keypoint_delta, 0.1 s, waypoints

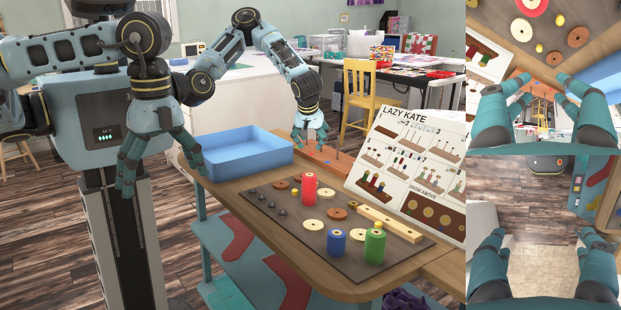R -128 254 557, 0 100 0, 85 0 53, 112, tips 19 -66 131, 19 66 131, -19 66 131, -19 -66 131. L 226 409 1103, 16 90 41, -93 0 36, 36, tips 19 26 131, 19 -26 131, -19 -26 131, -19 26 131. Base. Camera 1408, -2 37 93, 100 5 0

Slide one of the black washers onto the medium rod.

R500500500501500500501500500 L479510454481497500478498523i500500500m500501500r500500500 B500500500
